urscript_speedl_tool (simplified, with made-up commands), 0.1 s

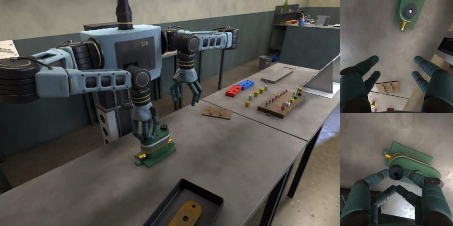R -85 436 608, 10 99 -4, 43 0 90, 22, tips 19 -19 130, 19 19 131, -19 5 127, -19 -6 127. L 59 363 763, 1 100 0, -85 1 52, 69, tips 18 43 131, 19 -42 131, -19 -43 131, -19 42 131. Base. Camera 554, -1 49 87, 100 2 0

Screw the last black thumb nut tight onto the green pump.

right: speedl(in_tool([-0.004, 0.004, -0.001, -0.01, 0.00, -0.21]), a=5)
right: rq_move(197)
right: set_thumb([0.000, -0.024, 0.002])
right: set_index([0.000, 0.022, 0.001])
right: set_middle([0.000, 0.023, 0.001])
right: set_ring([0.000, -0.022, 0.001])
left: speedl(in_tool([0.000, 0.000, 0.000, 0.00, 0.00, 0.00]), a=5)
left: rq_move(98)
left: set_thumb([0.000, 0.000, 0.000])
left: set_index([0.000, 0.000, 0.000])
left: set_middle([0.000, 0.000, 0.000])
left: set_ring([0.000, 0.000, 0.000])
set_base([0.000, 0.000, 0.00])
